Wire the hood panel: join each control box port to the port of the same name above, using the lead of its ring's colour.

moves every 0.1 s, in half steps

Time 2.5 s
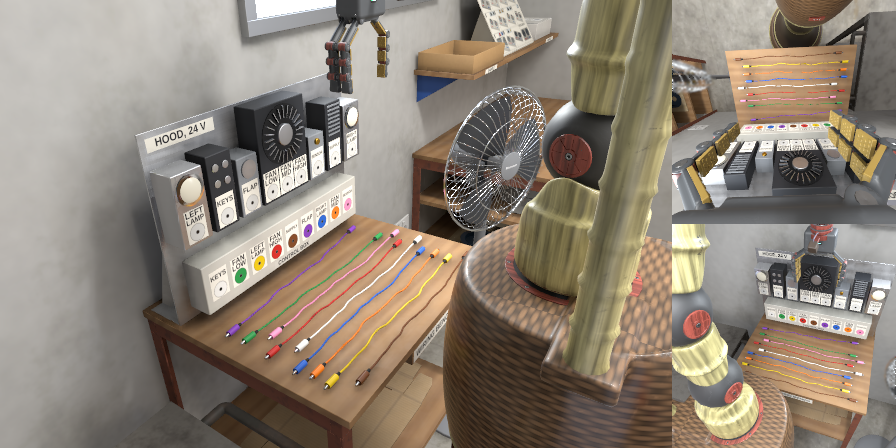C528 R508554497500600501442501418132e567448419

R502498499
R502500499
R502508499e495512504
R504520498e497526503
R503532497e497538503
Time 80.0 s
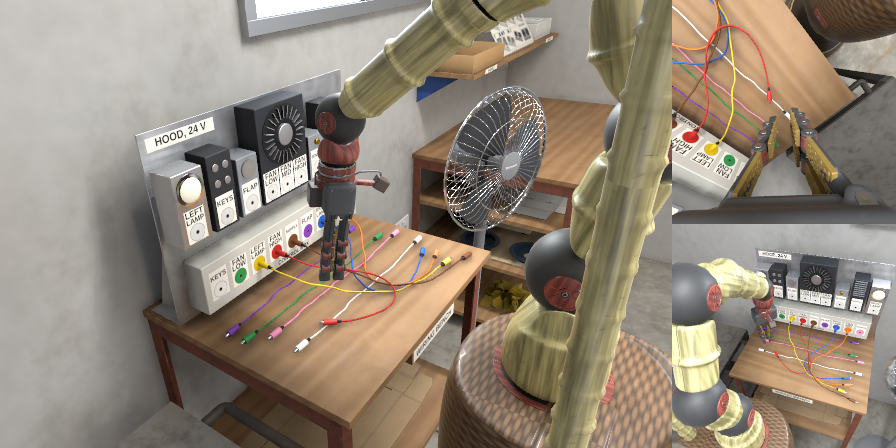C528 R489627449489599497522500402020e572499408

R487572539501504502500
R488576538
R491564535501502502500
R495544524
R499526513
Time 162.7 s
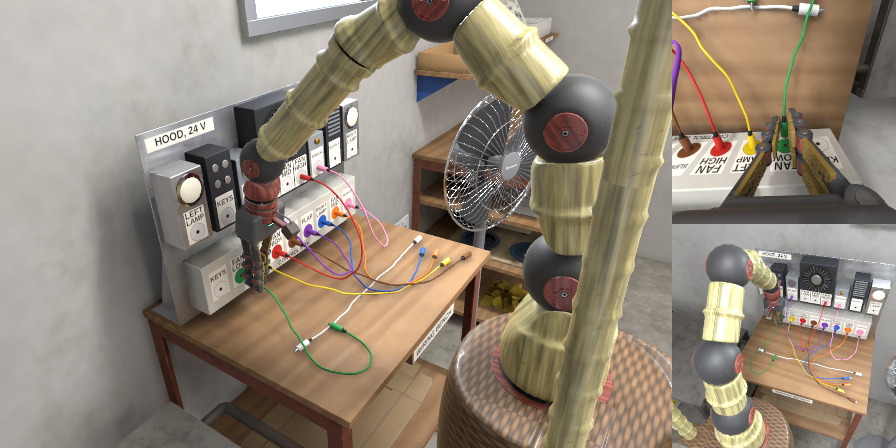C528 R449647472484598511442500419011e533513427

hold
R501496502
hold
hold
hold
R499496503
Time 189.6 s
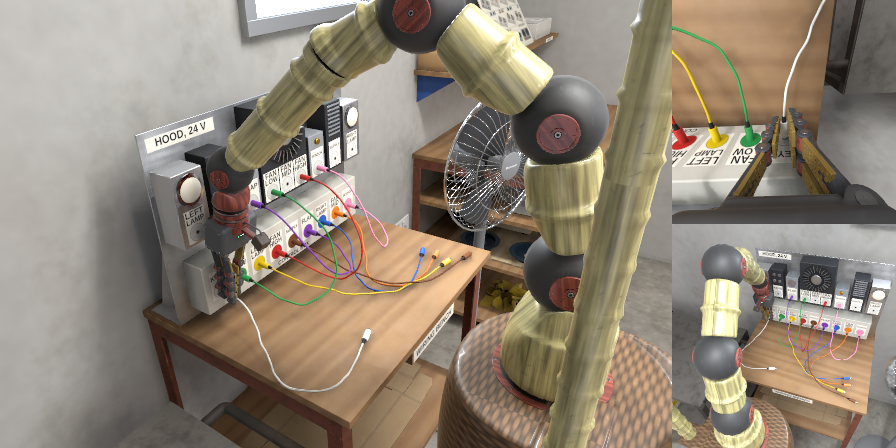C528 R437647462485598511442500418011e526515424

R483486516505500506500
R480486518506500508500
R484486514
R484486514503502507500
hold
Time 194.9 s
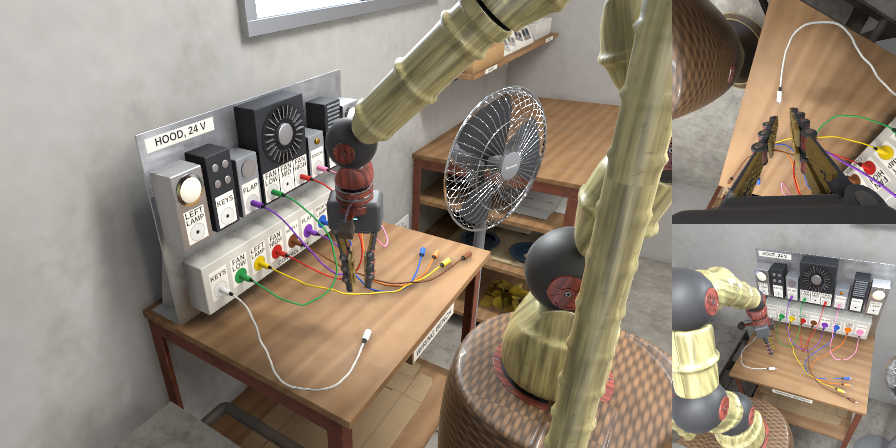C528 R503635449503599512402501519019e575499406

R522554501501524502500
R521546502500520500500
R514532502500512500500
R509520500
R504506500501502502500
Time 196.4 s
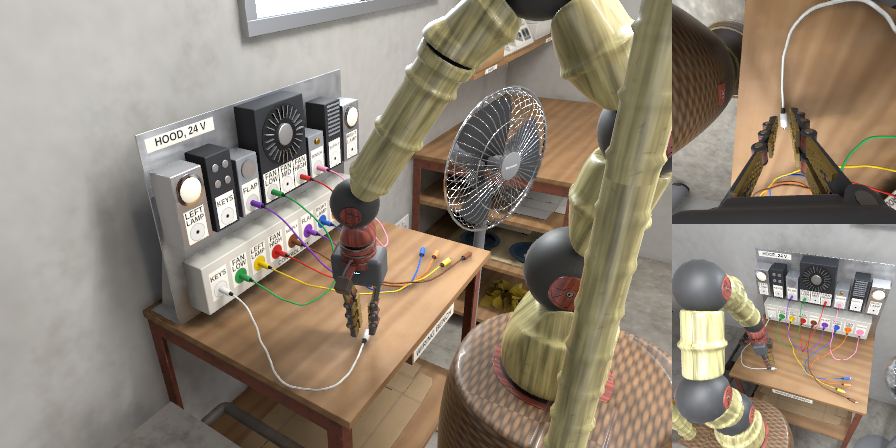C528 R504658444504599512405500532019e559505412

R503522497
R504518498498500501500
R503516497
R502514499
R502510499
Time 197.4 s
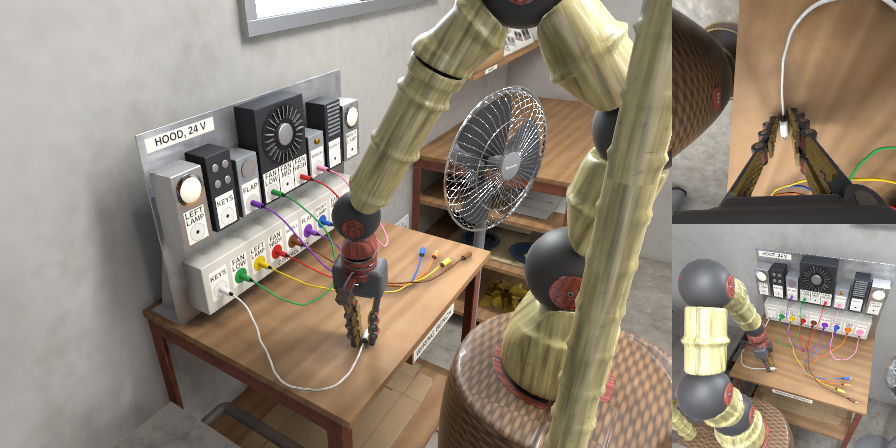C528 R504664444503599511405500532019e554508414

hold
hold
hold
hold
hold
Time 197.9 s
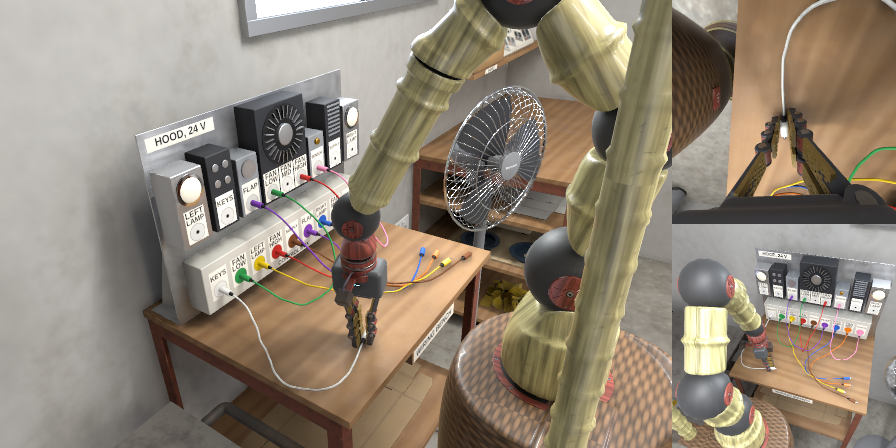C528 R503664444503599511405499532012e554508414

hold
hold
hold
hold
R506482499
R505462498
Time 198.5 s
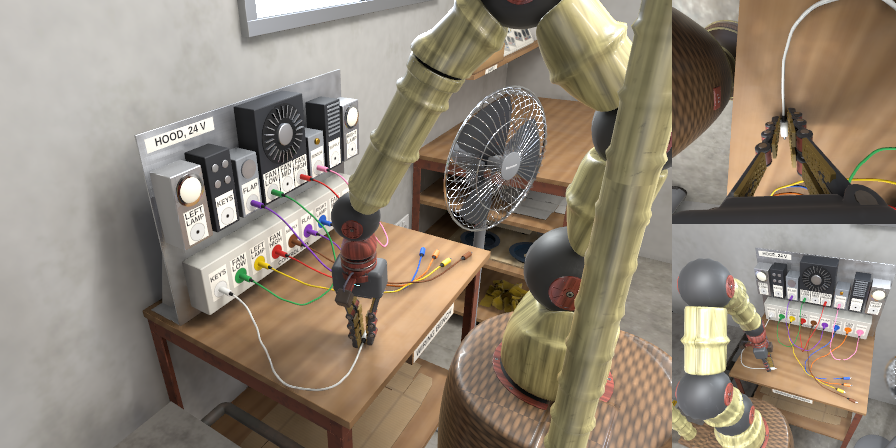C528 R504663444504599511405500532011e555507414

R497436493500492500500
R493424485502482499500
R484416479502474499500
R480416474502466499500
R475418478502462499500
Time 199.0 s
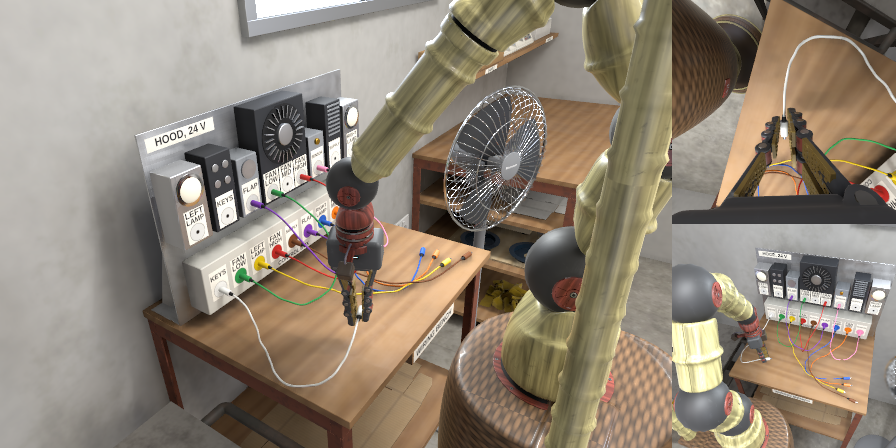C528 R501644439501599513401499515011e569501407

R469422485502460499500
R462428499499460498500
R456432513500460500500
R450438526503462501500
R447440534503462501500
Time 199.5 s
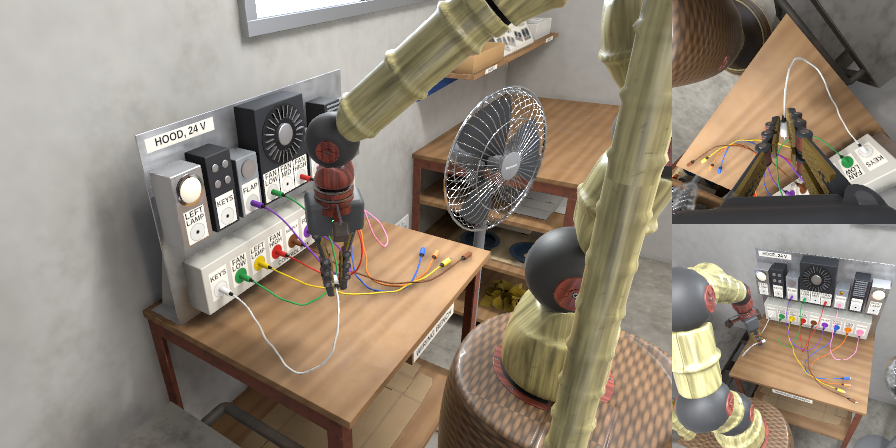C528 R490626440497599515402500479011e575498405

R447442539503460501500
R446442541503460501500
R446444541503462503500
R444444540503462503500
R444446542503460503500
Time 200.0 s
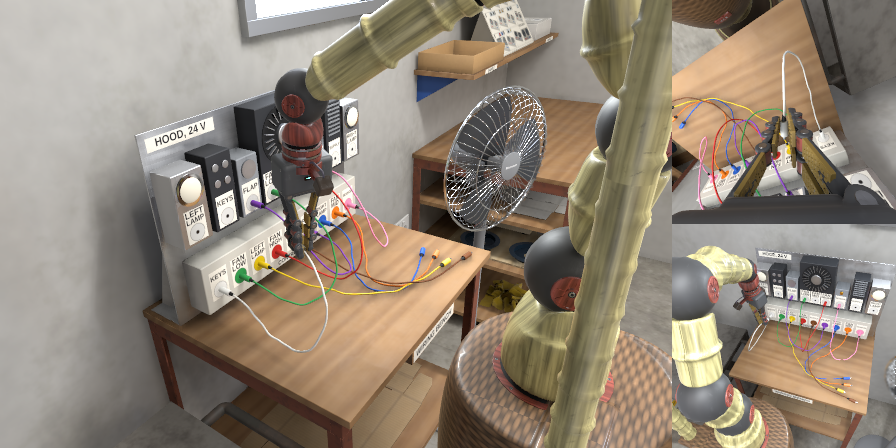C528 R475612450491599515415500447011e569497407

R444452542501460502500
R443466545502462504500
R442480546502464504500
R442502546503470503500
R443518543503478503500
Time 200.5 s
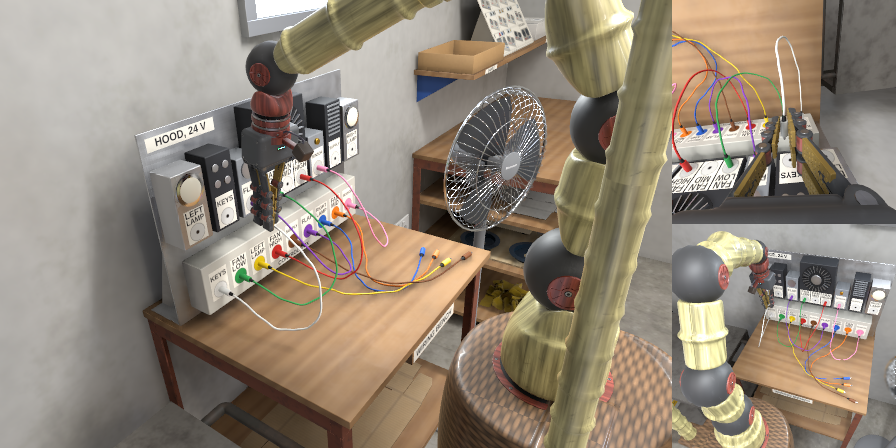C528 R460605462486598512437500422011e558499413

R449522538501488502500
R459516531
R473506523
R485500515
R492498508
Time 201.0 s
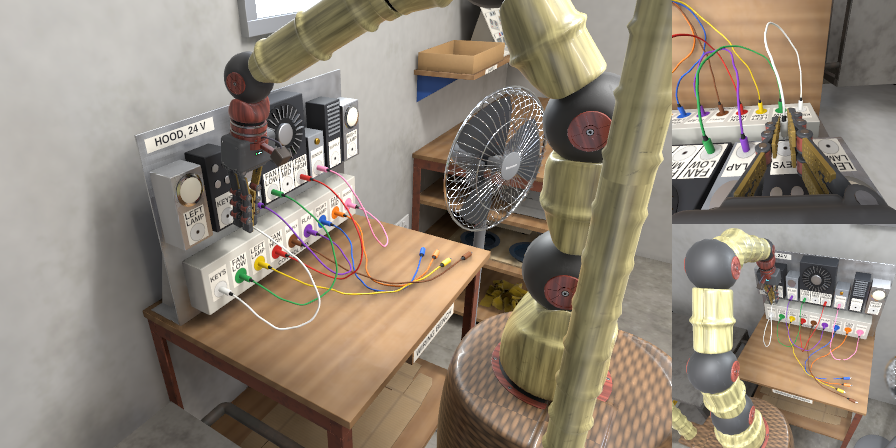C528 R449610469485598511441500419011e548502419

R496498506
R497498503
R499498503
R501498502
R503496501
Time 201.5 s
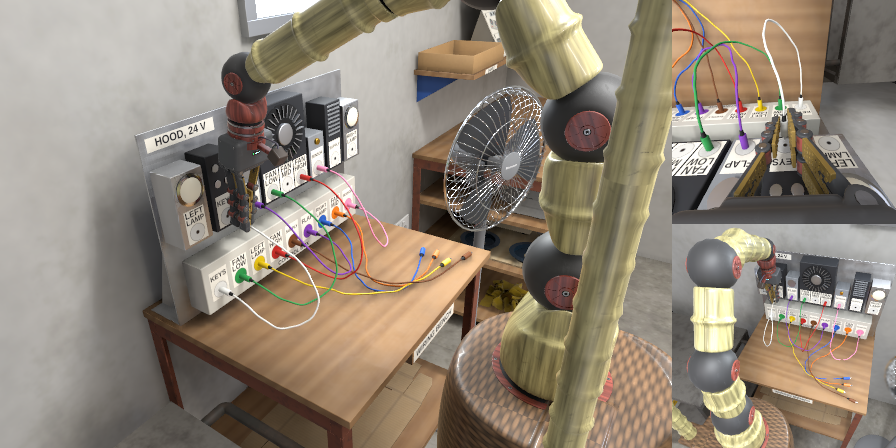C528 R448610470484598511441500419011e546502420

hold
hold
R499496503
R494496507501498502500
R492496508
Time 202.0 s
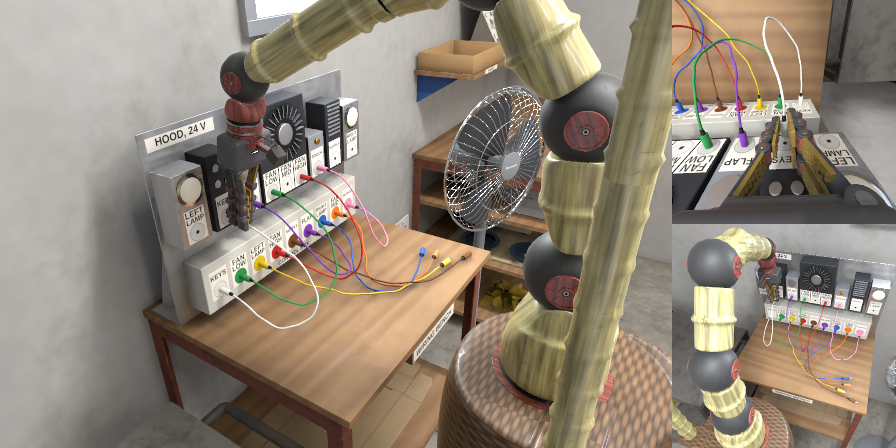C528 R447610471484598511442500418011e546503420

R492496508
R492496508
R494496507
R494494507
R492492508
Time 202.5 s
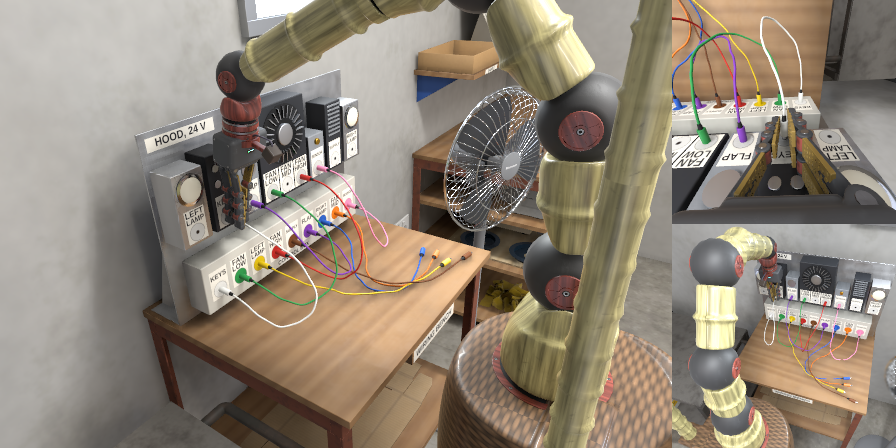C528 R445609472484598511442500418011e544503421

R489490509503500503500
R486488513504500505500
R483486516505500506500
R480486518506500508500
R481488517
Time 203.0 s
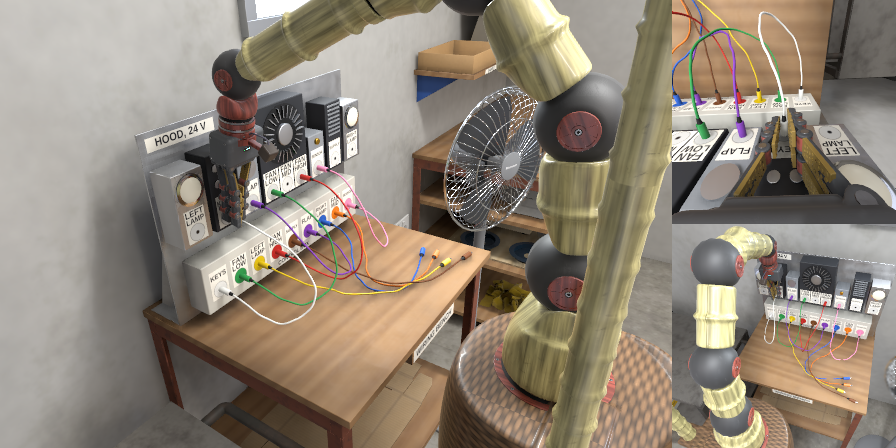C528 R443609473484598512442501418011e542504422

hold
hold
hold
R498494505
R505496498503502507510
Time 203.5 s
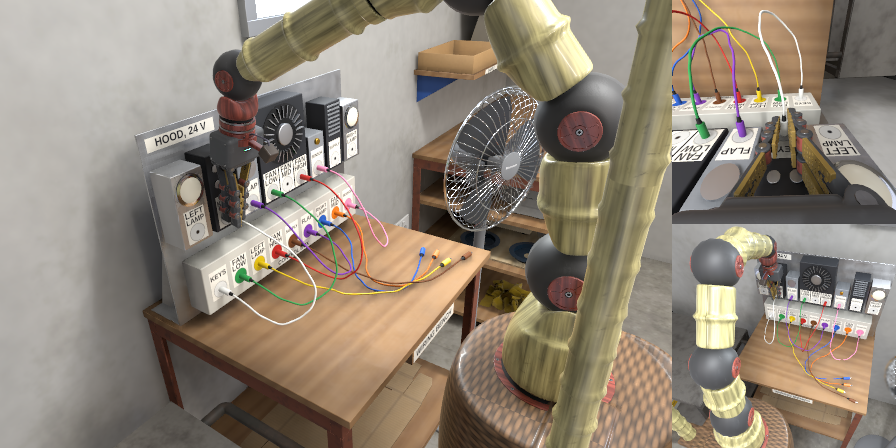C528 R443609473483598513442500418011e542504422

R507496497502500505508
R507496497502500504500
hold
hold
hold
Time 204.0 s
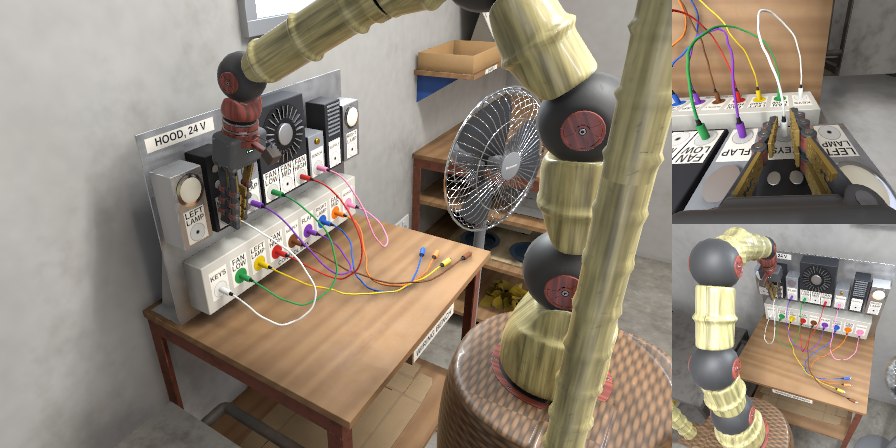C528 R444609473481597513442500419020e545503421

R504494500
R508486499
R513476494
R526460484
R540450476500502500500
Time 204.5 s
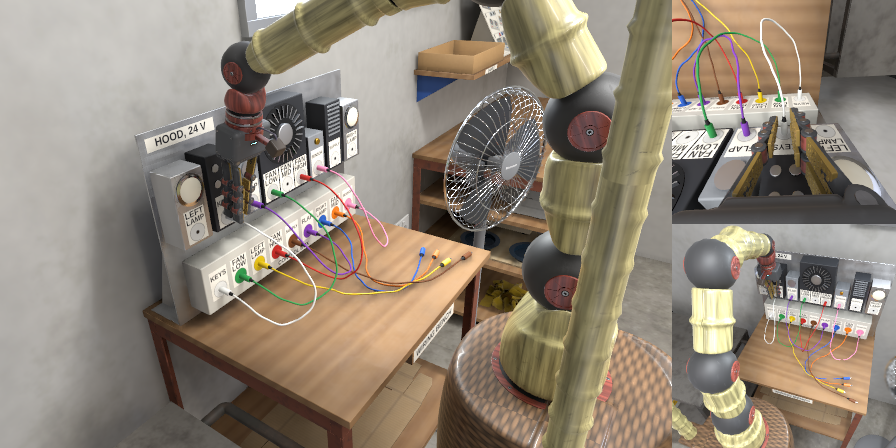C528 R447604471481597514442500419019e548501419

R548454474500506500500
R552470484499512498500
R560492502498520496500
R572508518497528497500
R584522531497534499500
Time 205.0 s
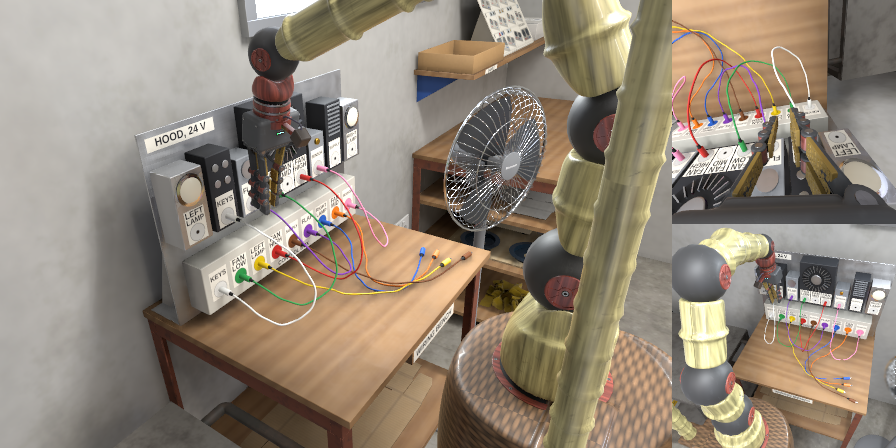C528 R462600470484598515429500430020e560498414

R593526537499536498500
R599528539498538496500
R598530542498538496500
R596532543499538498500
R596530543499538498500
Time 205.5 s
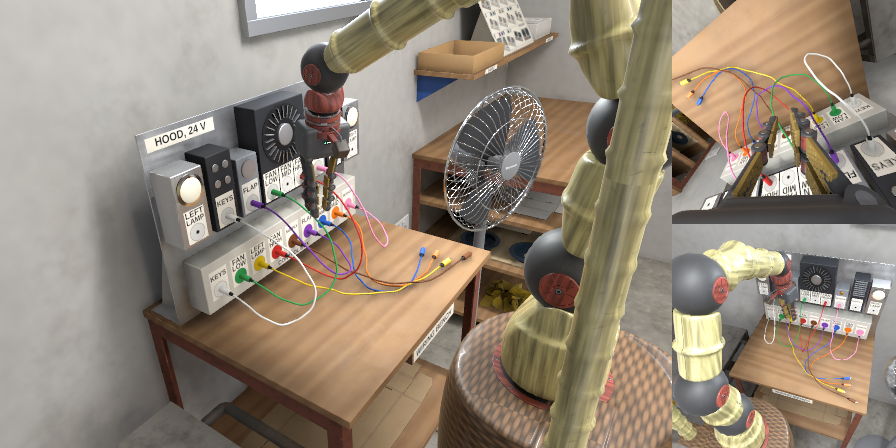C528 R487609481491598518410499457019e568497411

R598530542497538499500
R598532542497538497500
R598532542498540496500
R596530543499538498500
R596530543499538498500
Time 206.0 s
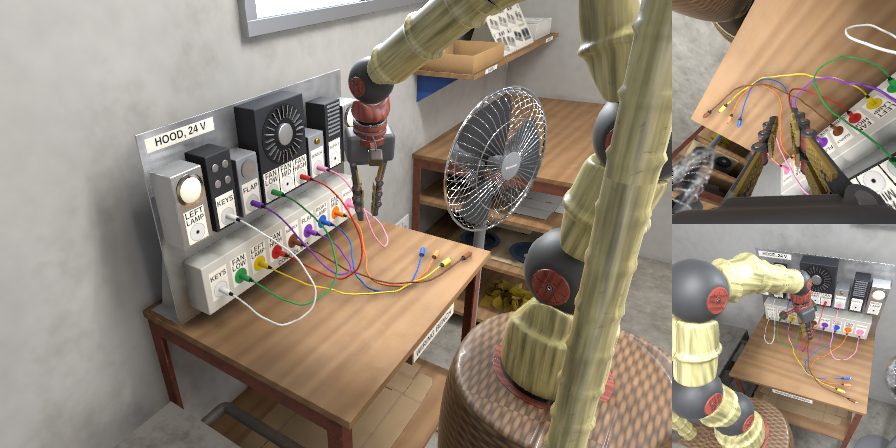C528 R511618492497598517401499490019e572498411

R596530543499538498500
R596532543499538498500
R596532543497538499500
R598532542497540499500
R596530545499540498500
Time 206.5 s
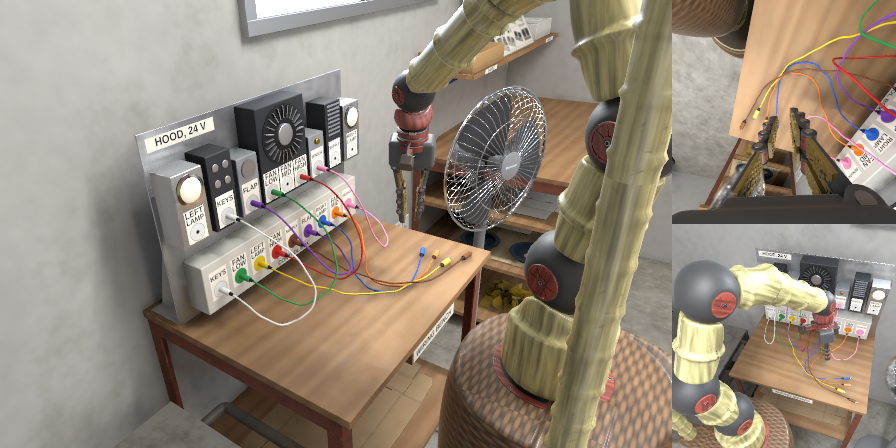C528 R536627503503599514403499525019e573499416

R596530545499538498500
R596530543499538498500
R596532543499538498500
R596532543499538498500
R593530542500536500500
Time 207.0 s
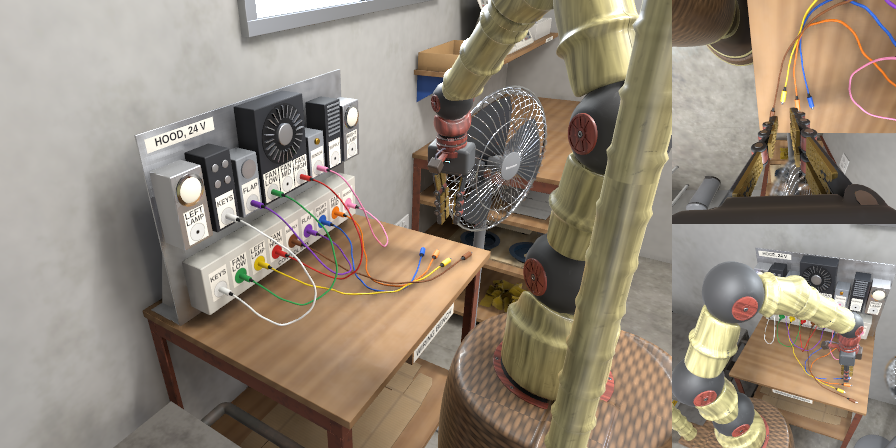C528 R561635515507599510417500556019e574502426

R587530538500534500500
R568530529499530498500
R547530521499522498500
R522528510502514499500
R508524503502508499500
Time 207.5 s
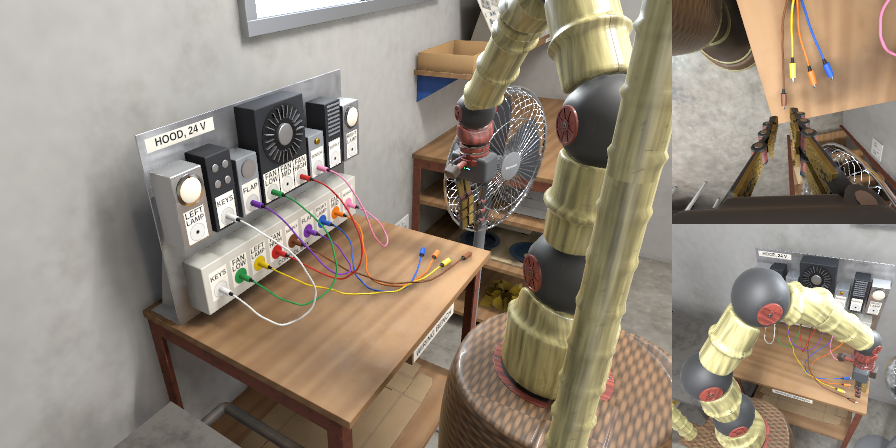C528 R574644521508599508430500572019e576505437

R501512497
hold
hold
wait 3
R498496496
hold
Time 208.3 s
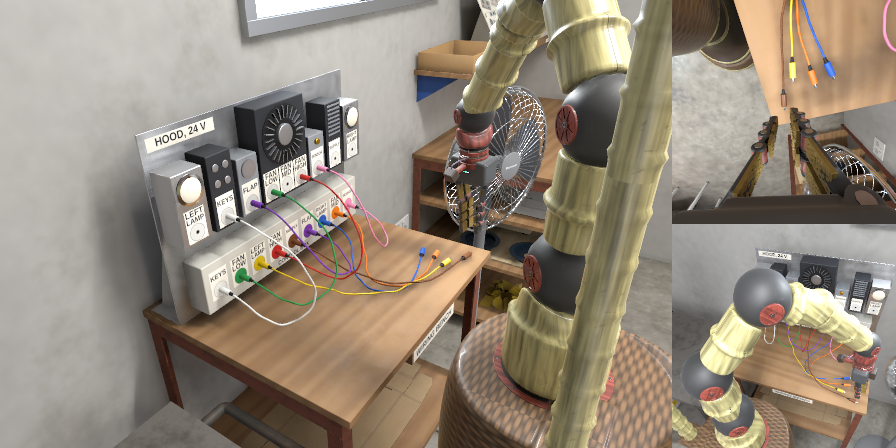C528 R574645521508599508431500572020e576506438

hold
hold
R497510493
R491524489
R486542484
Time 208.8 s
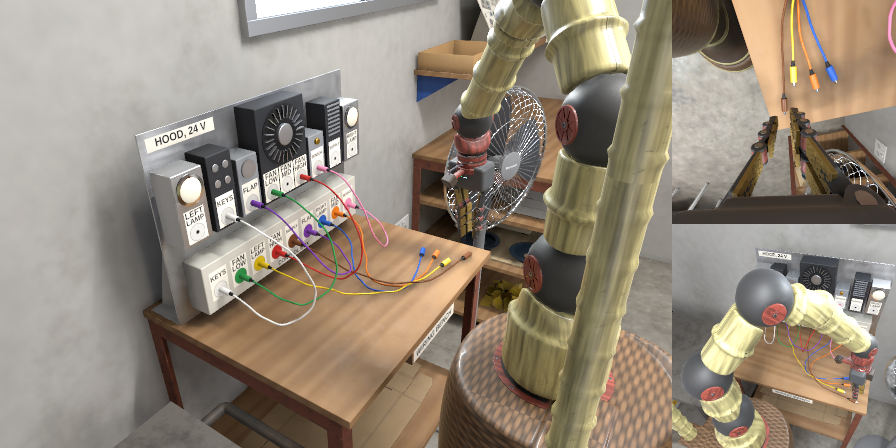C528 R572649520508599508431500572019e575507440

R484548483502502499500
R486548482
R490538487
R494526492
R498520495
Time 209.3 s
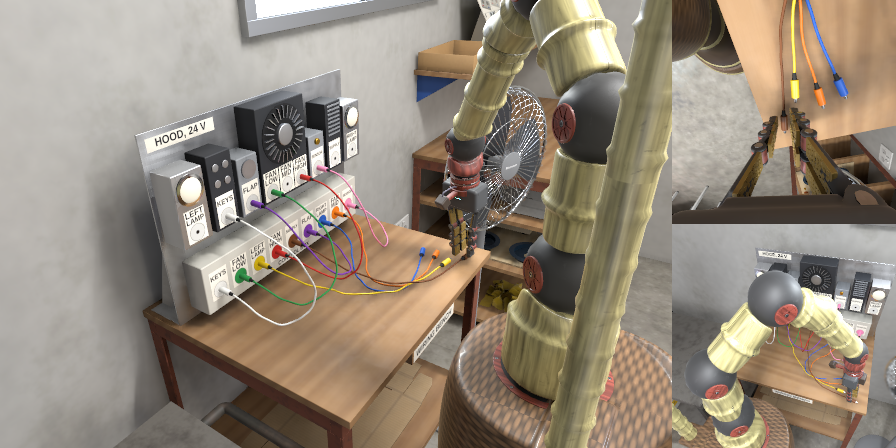C528 R569660517509599508431500573019e573510445

R500516496
R500516496
R500514496
R498510496
hold
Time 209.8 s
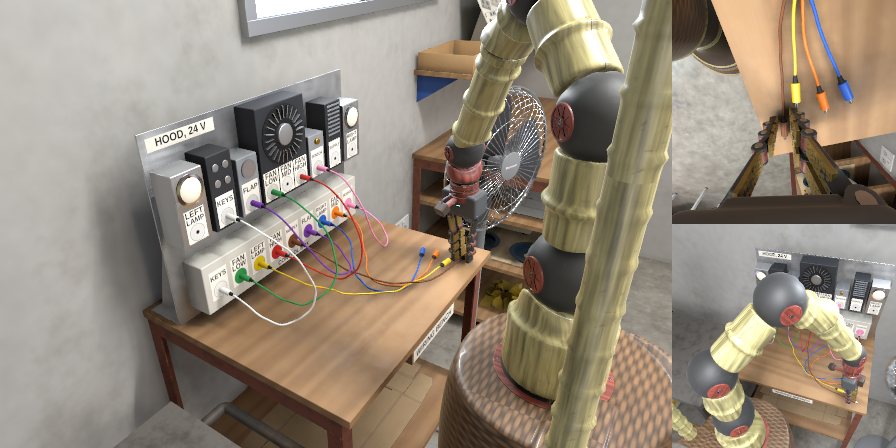C528 R569663517509599509431499573019e573512447

hold
R500504496498500501481
hold
hold
R502502495
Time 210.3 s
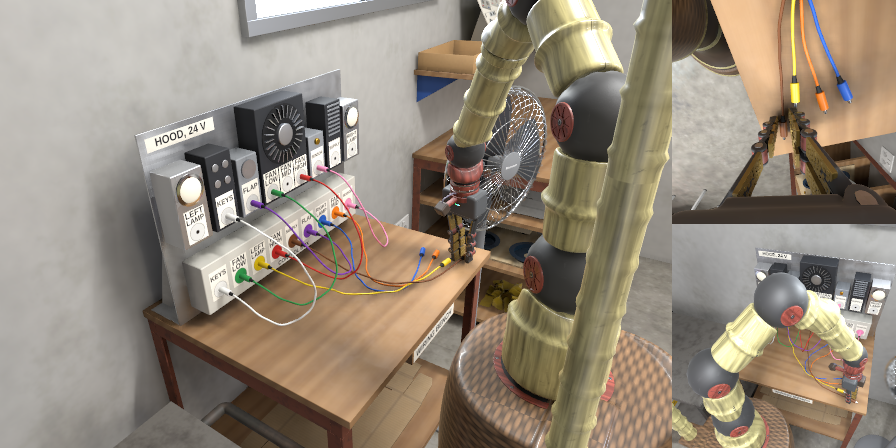C528 R569664517508599508431499573017e573512448

hold
R502502495499500498500
hold
hold
hold
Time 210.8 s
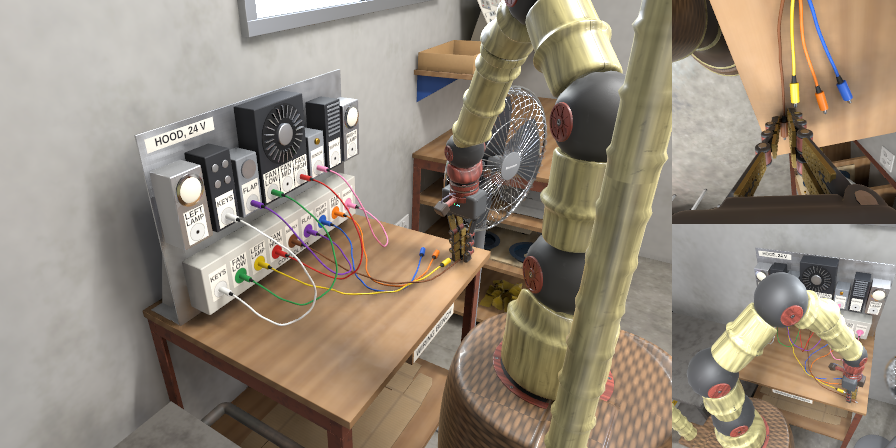C528 R569664517508599508432499573011e573512448

hold
hold
hold
R501484493
R500464491
R492448488502494499500
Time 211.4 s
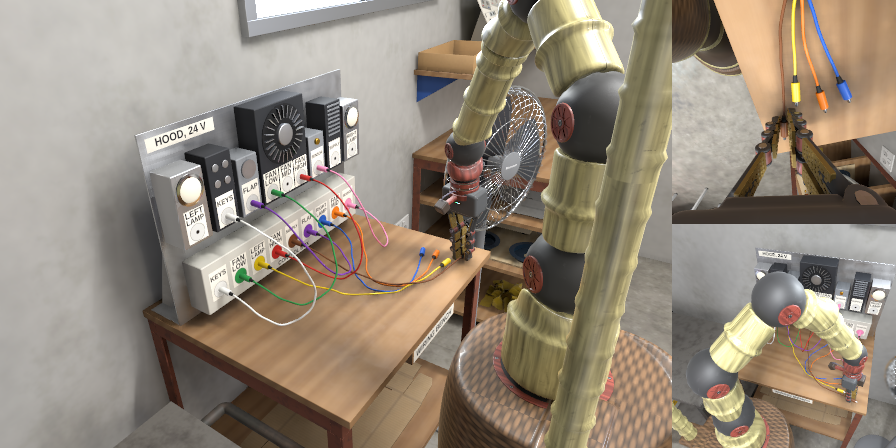C528 R569661516508599508431500573011e573511445

R482446480502488499500
R466450463500478500500
R452454447500470500500
R444458438500464500500
R441458432500462500500
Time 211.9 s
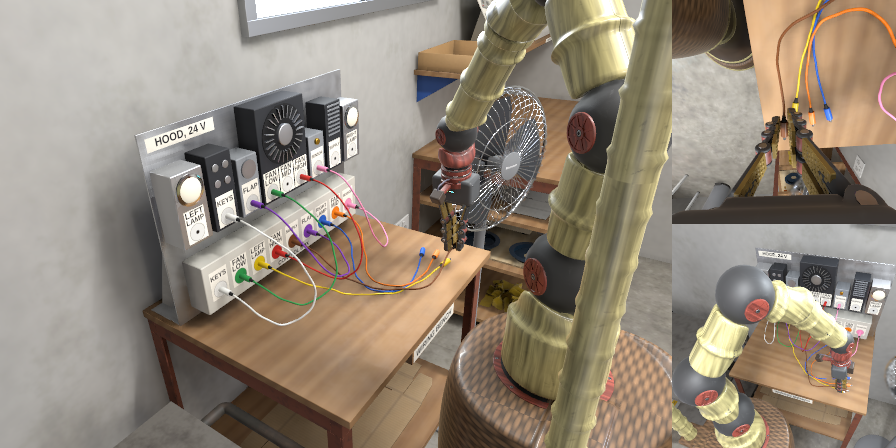C528 R559649506507599511418500557011e573504429

R441458432500462500500
R440458435500462500500
R441458436500460500500
R443460440498460501500
R446458452499462503500
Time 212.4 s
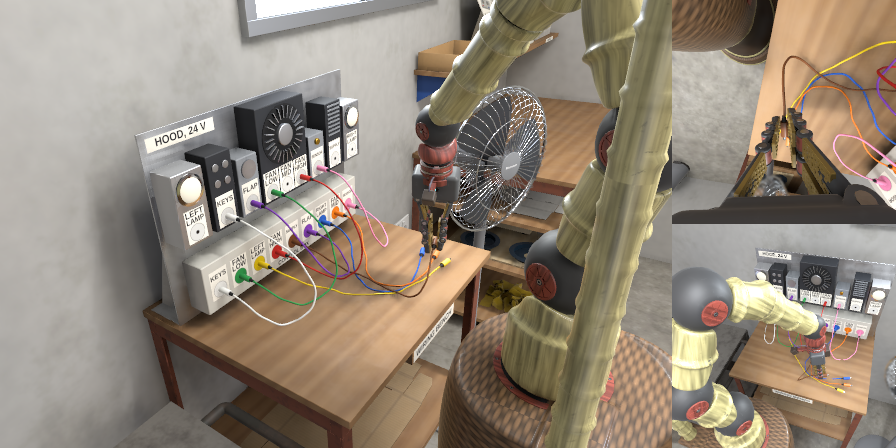C528 R544638490504599515403501525011e576500411

R449458468499462503500
R454456494501460502500
R461454522500460500500
R469452549500462500500
R475452566501462502500
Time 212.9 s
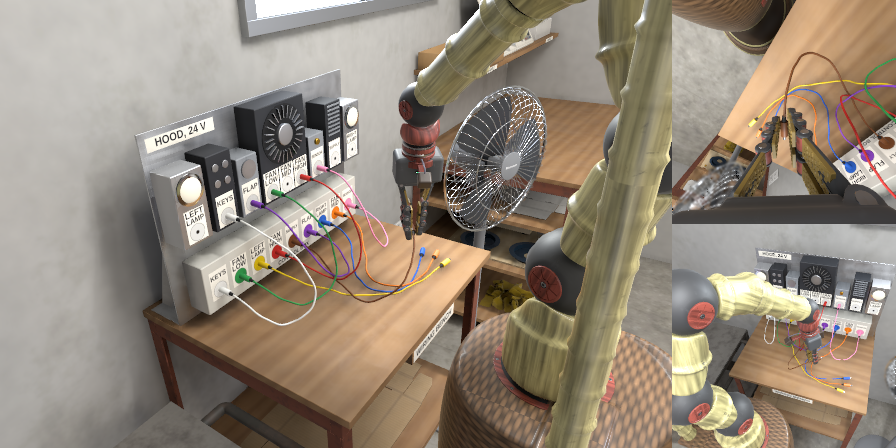C528 R532627490499599516400500491011e577498407

R477452576503462501500
R478452578503462501500
R479450580503462501500
R479450580503462501500
R479450580503462501500
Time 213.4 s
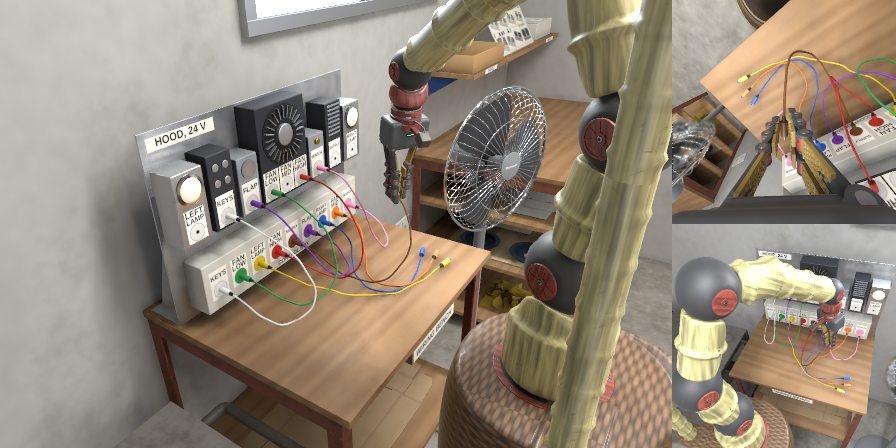C528 R526615511493599515410500457011e572498418

R476452579503462503500
R474456579503460503500
R471462577503462503500
R466474572503464501500
R461486565503466501500
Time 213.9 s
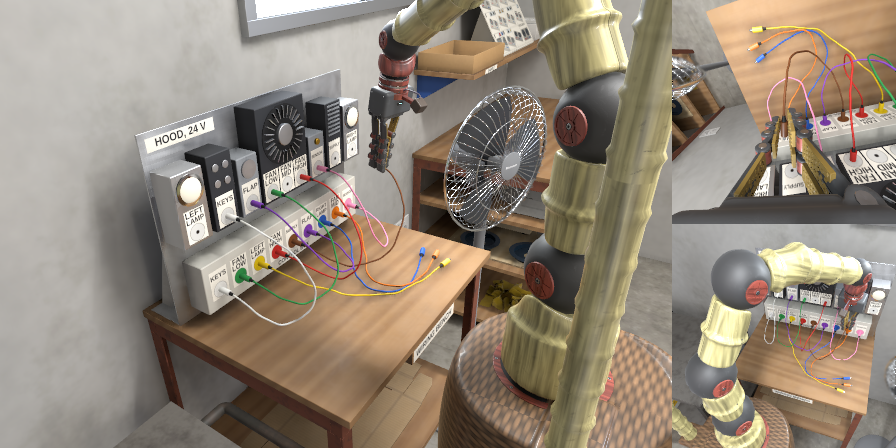C528 R518605531487598513429500429011e567500433

R451504557503472501500
R445518549503478503500
R448520536
R457514526503496501500
R471506517
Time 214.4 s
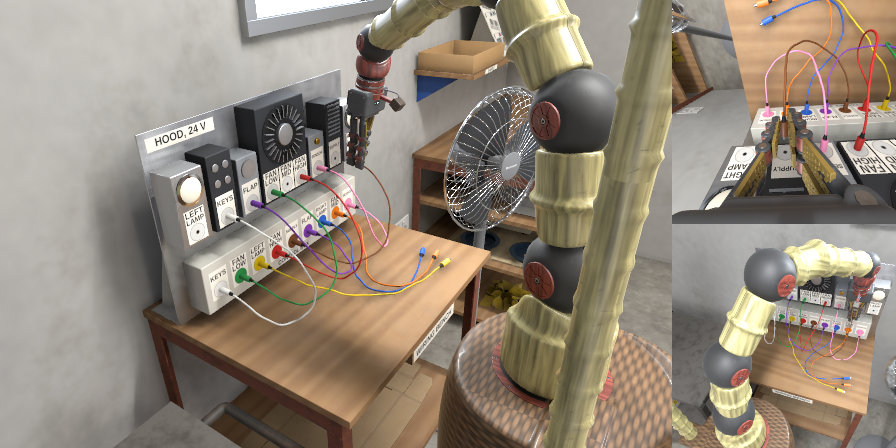C528 R506609544485598511442500419011e559506446

R483500510
R489496505501500502500
R494498501
R496498500
R497498499
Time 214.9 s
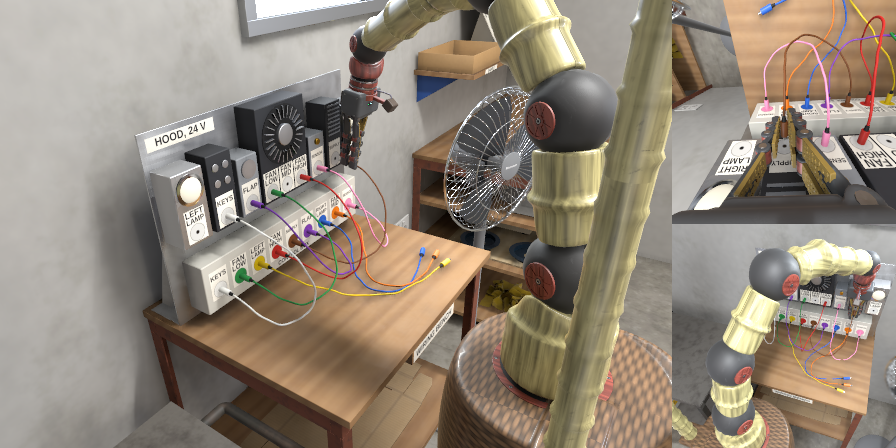C528 R502610546484598511442500419011e557508449

hold
hold
hold
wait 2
R496496502
R493496503
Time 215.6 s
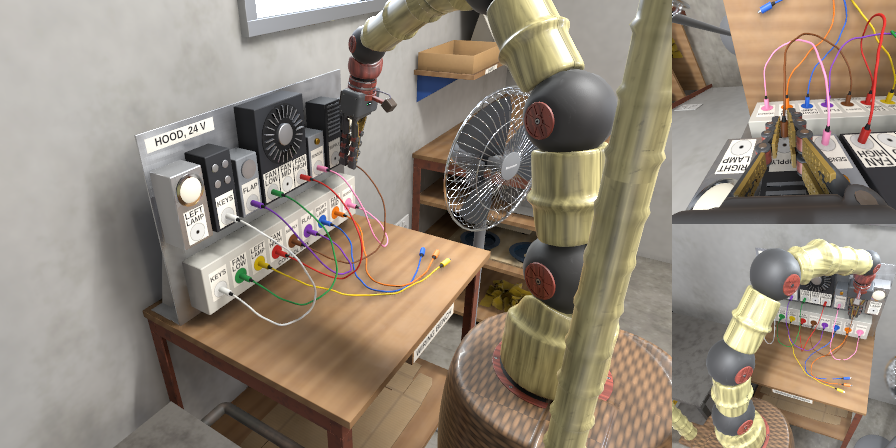C528 R502610547484598511442500419011e557508449

R491496504
R491496504
R493496503
R493496503
R493494503
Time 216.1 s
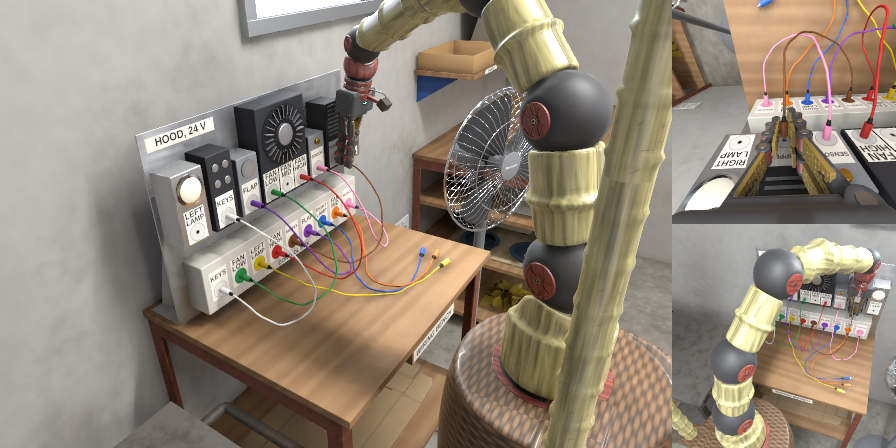C528 R500610548484598511442500419011e556509451

R491492504503500501500
R488490508503500503500
R484488509504500505500
R483488512505500506500
R480486513
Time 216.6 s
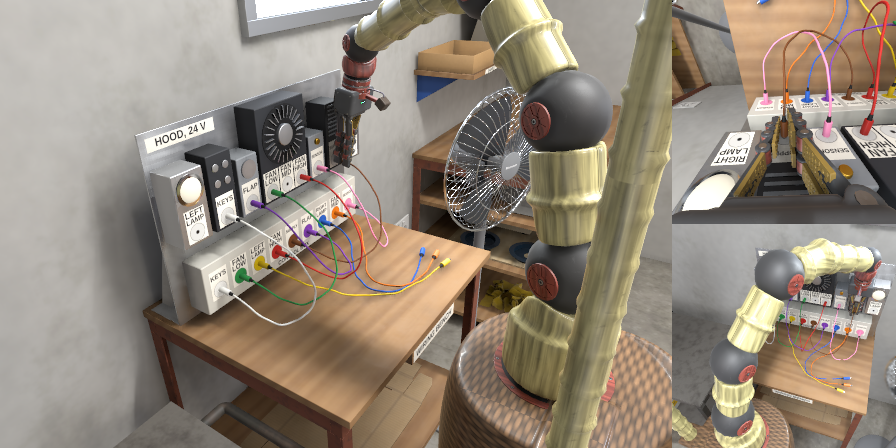C528 R498609549483598511442500419011e555510452

hold
R486490508
hold
hold
R495494502
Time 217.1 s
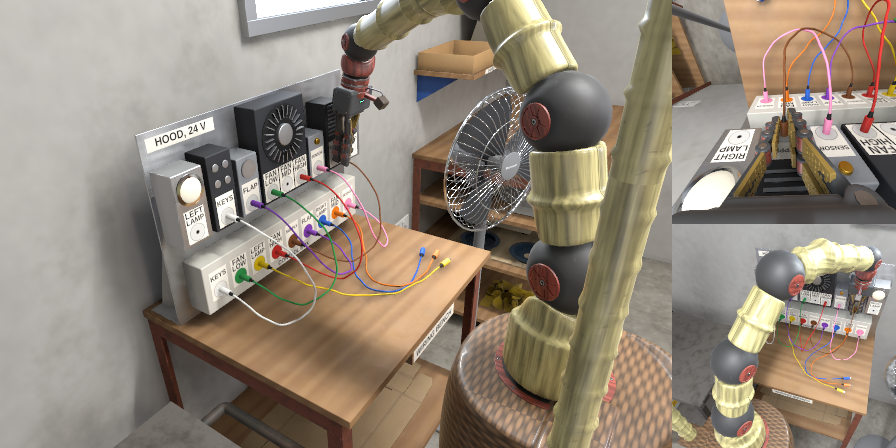C528 R498609550483598511442500419011e554510453

R502496495505500506510
R504496494504500505508
hold
hold
hold
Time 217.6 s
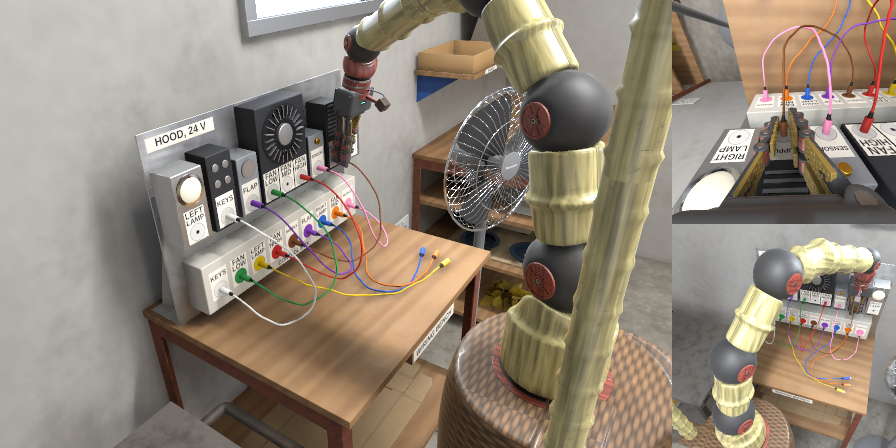C528 R498609549481597513442500418019e556509451

hold
R503494497
R506486495
R513476490
R524458480
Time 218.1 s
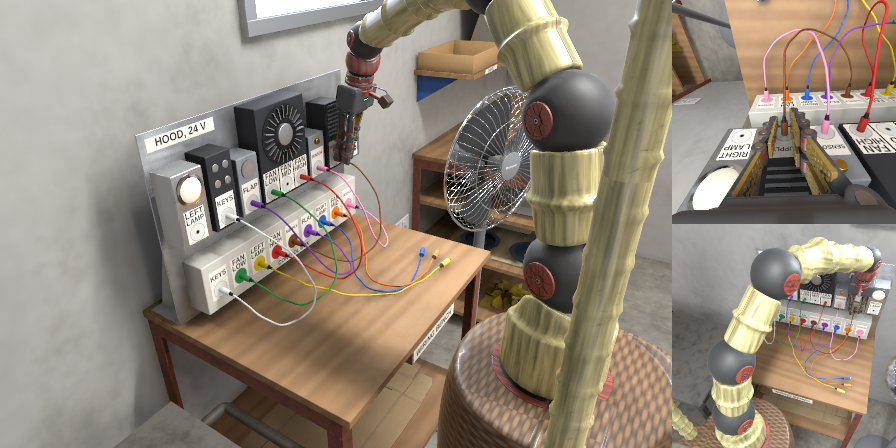C528 R500606548481597513442500418019e557508449

R535450471500502500500
R538454468500508500500
R535468471500514500500
R534490474499522498500
R537508475498530496500
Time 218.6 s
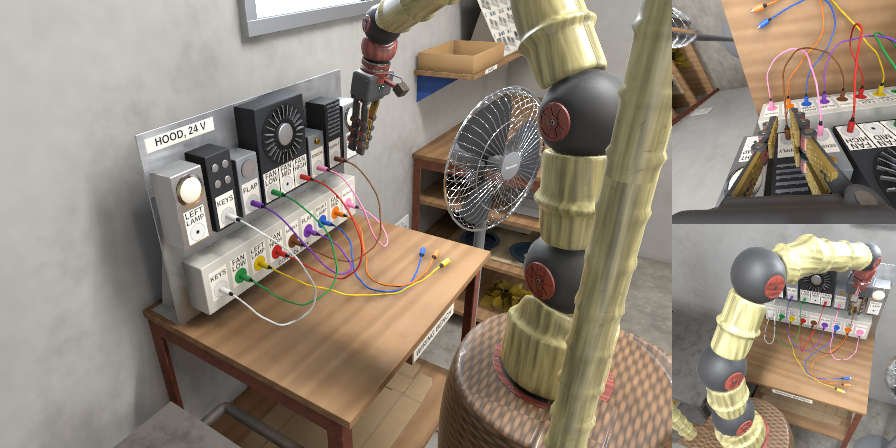C528 R509599541483597516432500426019e563503440

R541522473497536497500
R544526472497538497500
R543530470497540499500
R543532470499540498500
R544534472497540497500
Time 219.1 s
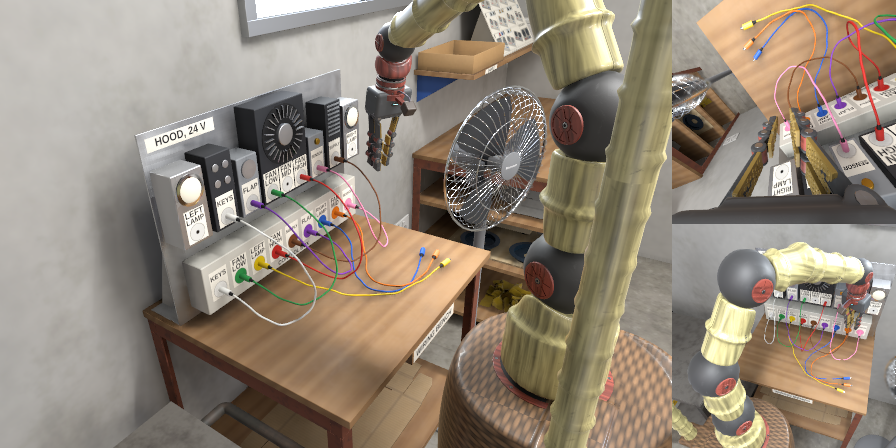C528 R520608535490598518411500454019e566501433

R542534472497540497500
R543534474497538499500
R544534472497538499500
R546532471497540499500
R544532472497540499500
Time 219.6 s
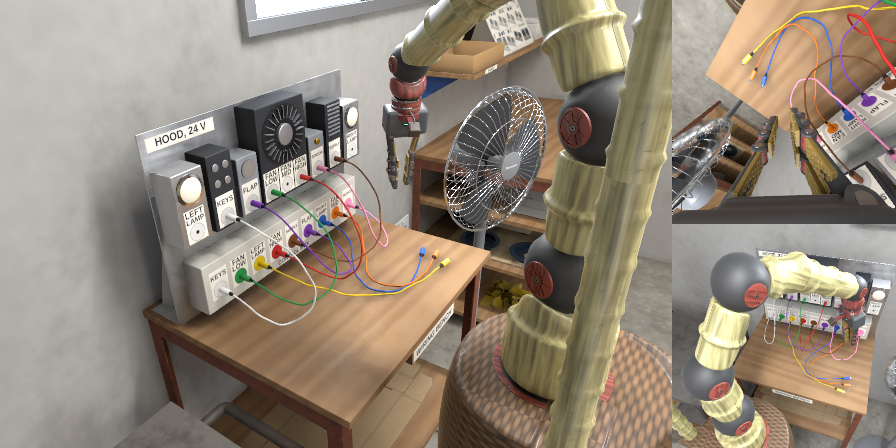C528 R532617528497598518401499489019e568501430

R544534472497540499500
R543534474497540499500
R543532474497538499500
R545534473497538499500
R545532473497540499500
